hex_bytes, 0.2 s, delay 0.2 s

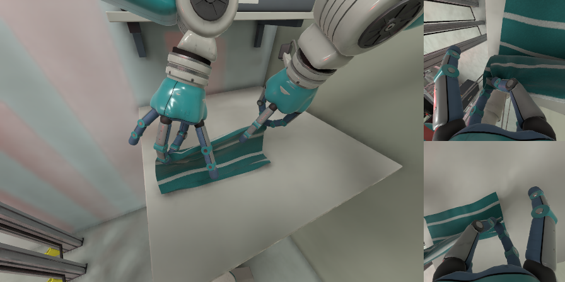R 127 186 284, -12 91 41, 68 38 -63, 0, tips 0 -4 124, 75 0 122, 0 8 123, -83 0 119. L -74 187 167, -30 90 -32, 26 40 88, 0, tips 0 2 122, 75 0 122, 0 -8 122, -85 0 118. Base. Head -6 42. Camera 297, 0 67 74, 100 0 0

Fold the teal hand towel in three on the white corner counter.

7FB7FA803800800800FFF8008008008008008008008008008008008008008008008027F080FFFF800800800800800800800800800800800800800800800800800
